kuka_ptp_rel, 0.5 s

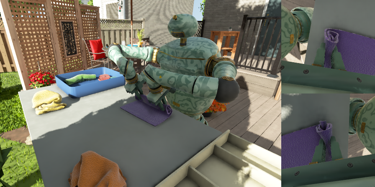R joints 119 21 -102 99 -89 106 124, 431 -56 846, -46 -1 -89, -88 -11 45, 14. L joints 107 34 -87 108 159 -123 34, 422 121 847, -45 0 -89, 89 7 -45, 15. Torso joints 151. Base. Camera 975 620 1232, -58 -72 -39, -78 62 1

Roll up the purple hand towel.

R: PTP_REL {A1 -1.64, A2 -2.34, A3 -2.15, A4 -7.13, A5 1.15, A6 3.20, A7 -6.67}
R: GRIP(8.7)
L: PTP_REL {A1 -1.10, A2 -2.07, A3 -1.82, A4 -6.85, A5 3.16, A6 -2.58, A7 -2.95}
L: GRIP(8.9)
